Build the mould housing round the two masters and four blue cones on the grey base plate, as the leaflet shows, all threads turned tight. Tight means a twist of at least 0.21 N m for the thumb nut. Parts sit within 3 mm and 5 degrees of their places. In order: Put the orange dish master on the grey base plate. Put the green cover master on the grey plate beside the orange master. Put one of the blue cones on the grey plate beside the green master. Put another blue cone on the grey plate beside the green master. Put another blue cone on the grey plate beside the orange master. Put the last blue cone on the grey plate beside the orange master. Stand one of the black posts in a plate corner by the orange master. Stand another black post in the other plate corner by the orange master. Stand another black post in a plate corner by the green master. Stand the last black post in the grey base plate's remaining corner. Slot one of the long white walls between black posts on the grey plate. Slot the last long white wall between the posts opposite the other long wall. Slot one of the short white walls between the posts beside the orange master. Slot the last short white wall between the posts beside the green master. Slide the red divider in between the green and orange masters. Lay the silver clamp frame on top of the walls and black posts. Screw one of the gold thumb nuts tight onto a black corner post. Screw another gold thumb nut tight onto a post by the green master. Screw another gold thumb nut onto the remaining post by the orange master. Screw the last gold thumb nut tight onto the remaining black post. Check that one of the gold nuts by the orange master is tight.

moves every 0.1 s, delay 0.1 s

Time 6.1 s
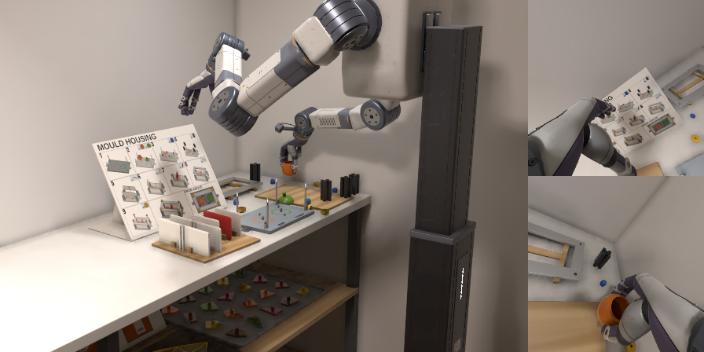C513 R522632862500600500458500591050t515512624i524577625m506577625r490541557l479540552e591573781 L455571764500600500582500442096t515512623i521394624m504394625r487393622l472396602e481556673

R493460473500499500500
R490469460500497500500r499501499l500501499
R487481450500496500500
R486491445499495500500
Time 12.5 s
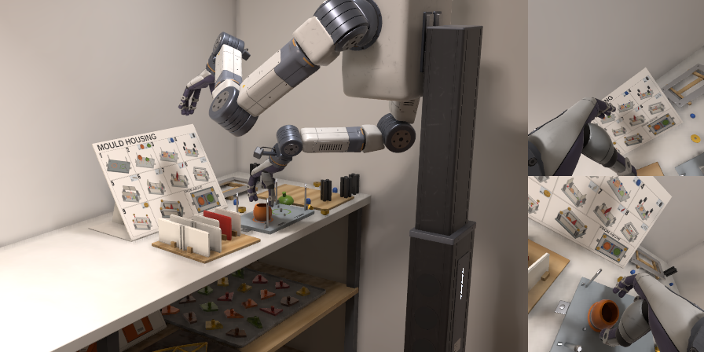C513 R498637760500600497436502577067t515506624i524588625m506588625r490541566l478539560e596584757 L455571763500600500582500442096t515512623i521394624m504394625r487393622l472396602e481556673

hold
hold
Rt500498500i499503500m500494499
Rt500493501i496509501m499478490
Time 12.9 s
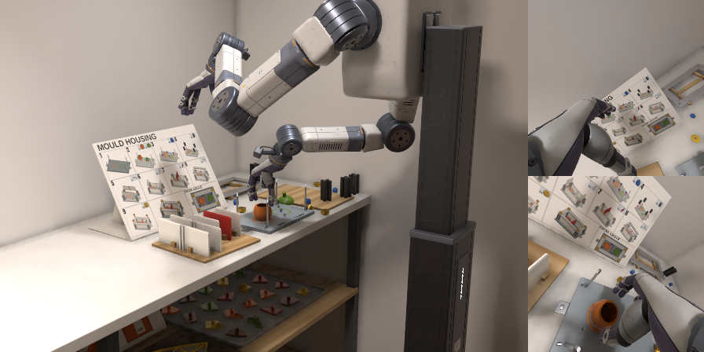C513 R498637760500600497436502577067t515505624i524588625m506587625r490541566l478539560e596584758 L455571763500600500582500442096t515512623i521394624m504394625r487393622l472396602e481556673

Rt500487500i494514500m499463472
Rt500485498i493514498m500463459
Rm501478461
Rm501492476
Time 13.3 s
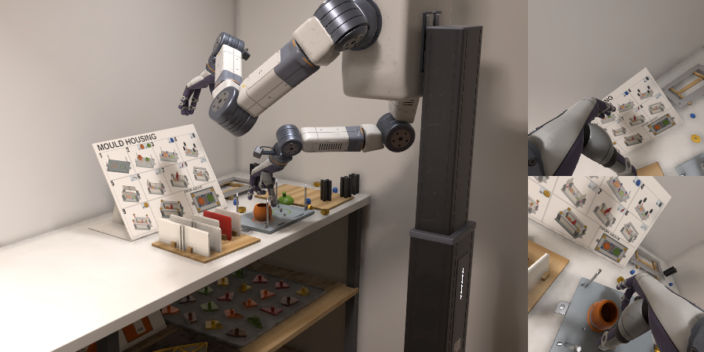C513 R498637760500600497436502577069t515490624i517604624m505545585r490541566l478539560e596584758 L455571763500600500582500442096t515512623i521394624m504394625r487393622l472396602e481556673

hold
Rt500499500m500499496
hold
Rm500500499
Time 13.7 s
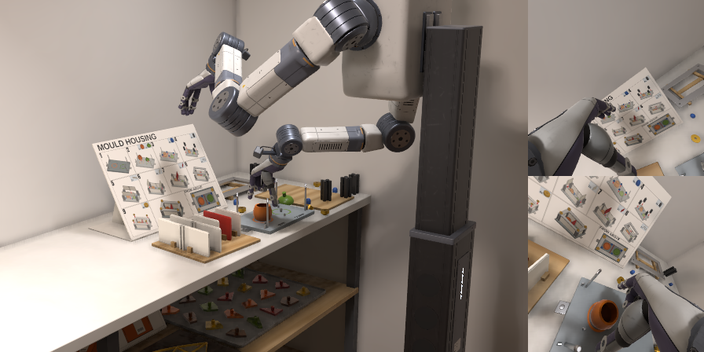C513 R498637760500600497436502577071t515488623i516605624m506543574r490541566l478539560e596584758 L455571763500600500582500442096t515512623i521394624m504394625r487393622l472396602e481556673

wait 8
R500499500t500502501i499499501
R500491500t500516501i499488501
R500482500i499489501
R501472502t501513501i500486501
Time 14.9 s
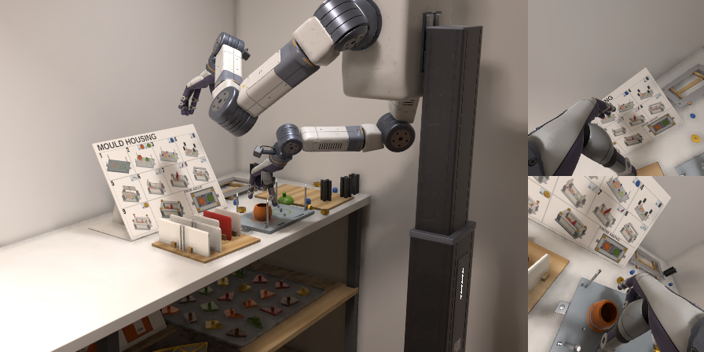C513 R498634760500600497436502577061t514494624i515598625m506544574r490541566l478539560e596584758 L455571763500600500582500442096t515512623i521394624m504394625r487393622l472396602e481556673

R503468507i500487500
R507473520503500498500t500506499i500488500
R511483532506500496500t500500498i500489500e504494521
R514492540507500495500t500506499i500488500
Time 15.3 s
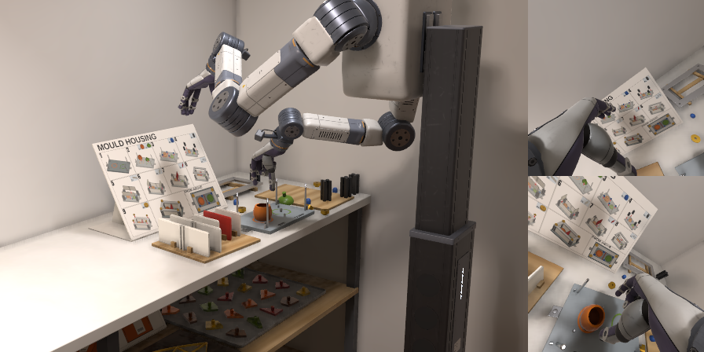C513 R500623766501600500436501577041t515506625i515582625m506544574r490541566l478539560e598583763 L455571763500600500582500442096t515512623i521394624m504394625r487393622l472396602e481556673

R515498544507500495500t500509499i500488500
R516500546507500496500t500510500i500495500
R516500545507500496500t500511500i500495500
R516500545507500496500t500510500
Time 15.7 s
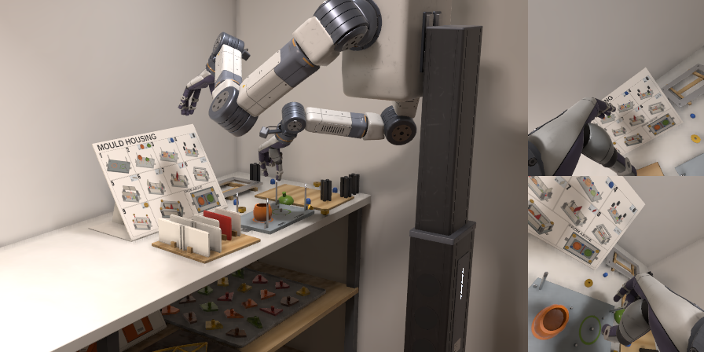C513 R506622784508599510436497577027t515515624i515571625m506544574r490541566l478539560e602580772 L455571764500600500582500442096t515512623i521394624m504394625r487393622l472396602e481556673

R516501544508500496500t500500499e511489521
R514507539507500496500t500506499i501490498m500500498r500500499l501500499
R512513534506500496500t500501500i500497500m500499500r500500501l501500500
R507522521t501510499i501492498m500500499r500500499l501500499
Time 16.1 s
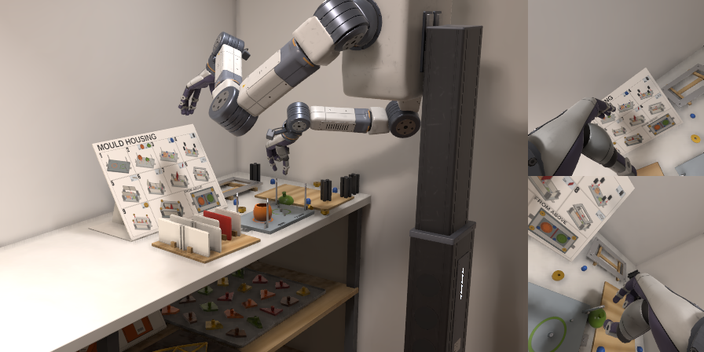C513 R513624802514597520436493576018t515521624i516565625m506544573r490541565l479539559e606576779 L455571764500600500582500442096t515512623i521394624m504394625r487393622l472396602e481556673

R504528510t500502501i499505501m500500501r500500501l500500501
R501526502
R500520500t499499501
R500511499
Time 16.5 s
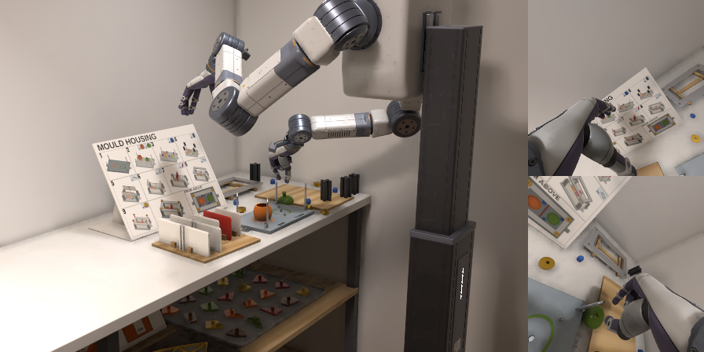C513 R514634807515596522436493576015t515525625i515567625m506543574r490540566l479539560e606577778 L455571763500600500582500442096t515512623i521394624m504394625r487393622l472396602e481556673

hold
Rl500500499
hold
R500501500
R501510503
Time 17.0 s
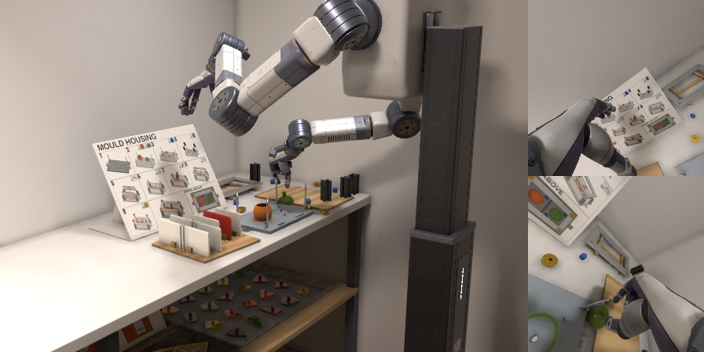C513 R514636806515596522436493576015t515526625i515568626m506543574r490540566l478539559e606577777 L455571763500600500582500442096t515512623i521394624m504394625r487393622l472396602e481556673

R503519505499501500500
R504523505
R503520505t500506500i500494500e498500501
R502512503
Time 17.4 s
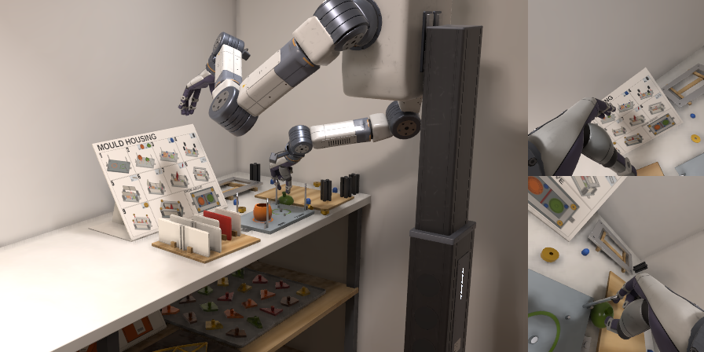C513 R516643808515597521436493577015t515526625i515568626m506543574r490540566l478539559e605578776 L455571763500600500582500442096t515512623i521394624m504394625r487393622l472396602e481556673

R501505502t500506500i500494500
Rt500506500i501494500
Rt500505500i501494500
Rt500505500i501494500
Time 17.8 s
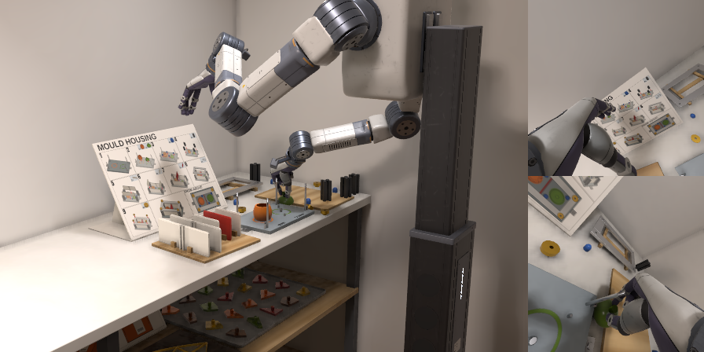C513 R516645809515597521436493577004t515533625i516561626m506543574r490540566l478539559e605578777 L455571763500600500582500442096t515512623i521394624m504394625r487393622l472396602e481556673

Rt500502499i500497499
Rt501508497i501492497m500500499r500500499
Rt501514495i502486495m500500497r500500497l501500497
Rt502519493i503483493
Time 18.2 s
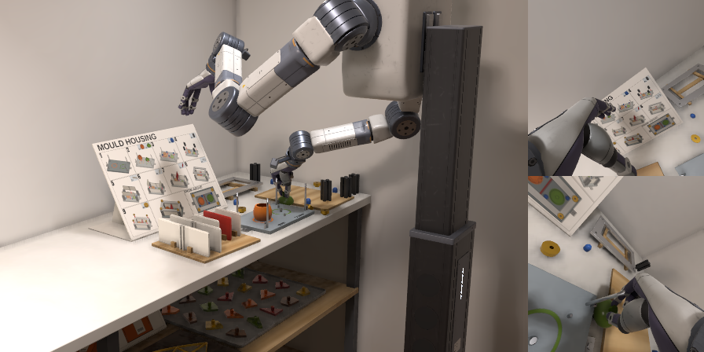C513 R516645809515597521436493577001t515535624i516558626m506544574r490540566l478539559e605578777 L455571763500600500582500442096t515512623i521394624m504394625r487393622l472396602e481556673

Rt502518494m500500497r500500497l501501497
Rm500500497r500500497l501501497
Rm500500497
R500498500m500500497r500500497l500500498
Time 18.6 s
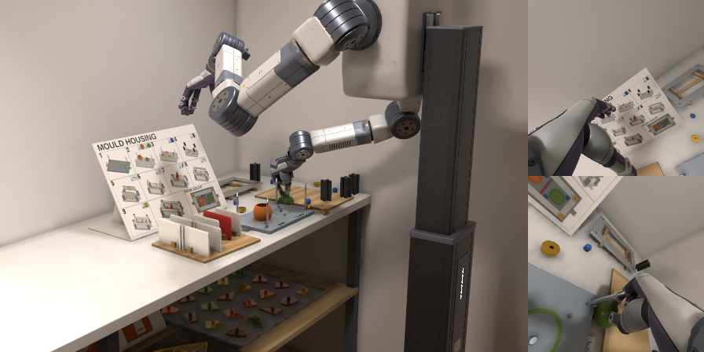C513 R516645809515597521436493577000t515535624i516557625m506544570r490540562l479540555e605578777 L455571763500600500582500442096t515512623i521394624m504394625r487393622l472396602e481556673

R500486500m500500497r500501497l500500498
R501473499
R504463494499500500500m500500497r500501497l500501498
R509461486498499501500
